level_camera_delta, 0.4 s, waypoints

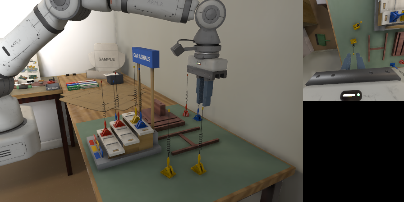R 144 195 565, 0 100 0, -42 0 91, 17. Base. Camera 431, 0 33 95, 100 1 0

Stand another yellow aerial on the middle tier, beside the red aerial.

R500524501 B500500500
